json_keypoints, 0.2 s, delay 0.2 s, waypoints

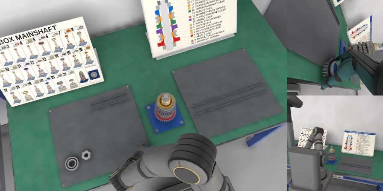R 334 140 13, -15 -35 -92, 91 -42 2, 53, tips 13 -5 105, 12 83 106, 5 37 62. Base. Camera 151 165 983, 41 -9 -91, -31 -95 -5
{"arm": {"points": [351.6, 182.6, 124.3, 300.9, 155.7, 12.8, 367.0, 125.0, 14.0], "thumb": [12.5, -5.5, 104.7], "index": [12.4, 83.3, 105.6], "middle": [5.2, 36.8, 62.5]}, "base": [0.0, 0.0, 0.000]}

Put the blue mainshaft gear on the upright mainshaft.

{"arm": {"points": [351.5, 182.3, 123.7, 304.0, 154.0, 12.2, 363.9, 126.2, 13.3], "thumb": [12.5, -1.5, 104.7], "index": [12.4, 81.3, 105.6], "middle": [5.2, 36.7, 62.5]}}
